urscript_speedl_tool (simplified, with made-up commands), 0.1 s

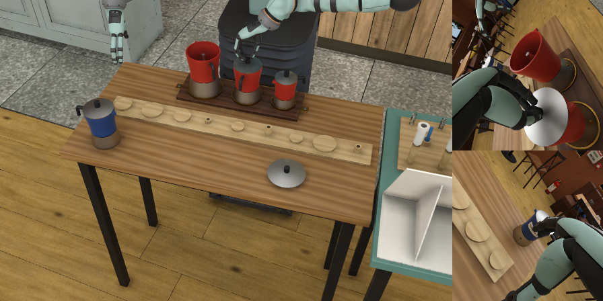R -307 817 1179, 0 100 0, -3 0 -100, 81, tips 13 -22 96, 18 101 97, 3 102 98. L 53 829 1162, -1 100 -7, 100 1 6, 9, tips 13 -29 104, 17 -49 105, 3 -51 105. Base. Camera 1788, -1 73 69, 100 1 0

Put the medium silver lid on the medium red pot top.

right: speedl(in_tool([0.000, 0.000, 0.000, 0.00, 0.00, 0.00]), a=5)
right: rq_move(0)
right: set_thumb([0.000, 0.000, 0.000])
right: set_index([0.000, 0.000, 0.000])
right: set_middle([0.000, 0.000, 0.000])
left: speedl(in_tool([-0.012, 0.006, 0.003, 0.00, 0.00, 0.00]), a=5)
left: rq_move(255)
left: set_thumb([0.000, 0.000, 0.000])
left: set_index([0.000, 0.000, 0.000])
left: set_middle([0.000, 0.000, 0.000])
set_base([0.000, 0.000, 0.00])
